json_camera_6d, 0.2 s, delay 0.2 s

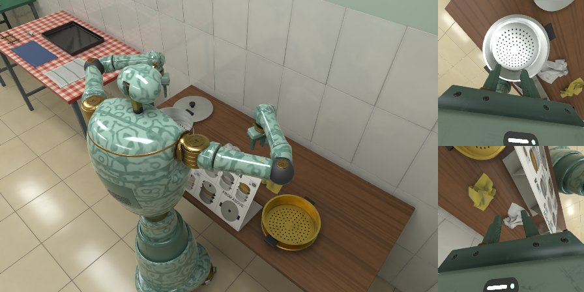R 171 -2 1522, -8 61 79, -88 33 -34, 41. L -305 -268 1772, 0 70 71, 100 -1 1, 41. Base. Camera 1462, -1 -69 -72
{"right": {"position": [0.171, -0.002, 1.522], "rotation": [0.473, 0.717, -0.512, -0.878, 0.333, -0.344], "gripper": 0.041}, "left": {"position": [-0.305, -0.268, 1.772], "rotation": [-0.016, -0.713, 0.701, 1.000, -0.013, 0.009], "gripper": 0.041}, "base": [0.000, 0.000, 0.000]}

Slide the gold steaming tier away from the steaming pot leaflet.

{"right": {"position": [0.171, -0.002, 1.522], "rotation": [0.473, 0.718, -0.511, -0.878, 0.334, -0.344], "gripper": 0.041}, "left": {"position": [-0.305, -0.267, 1.771], "rotation": [-0.016, -0.714, 0.700, 1.000, -0.013, 0.009], "gripper": 0.041}, "base": [0.003, -0.084, -0.170]}
